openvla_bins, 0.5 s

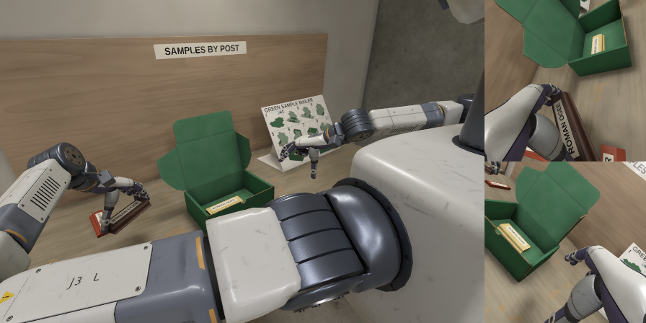R 182 16 786, -19 81 56, -78 -47 41, 96, tips 15 -12 123, 23 106 124, 6 107 125, -10 40 66, -21 39 60. L -310 139 646, 4 90 43, -36 42 -83, 96, tips 15 25 117, 21 -116 118, 5 -116 120, -12 -110 120, -27 -104 102. Base. Camera 508, -5 -90 -43

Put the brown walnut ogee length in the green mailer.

128 128 128 128 128 128 255 128 128 128 128 128 128 128 128 128 128 128 128 128 128 128 191 130 111 130 170 147 255 128 127 128 128 130 128 128 129 128 128 128 128 128 128 128 128 128 128
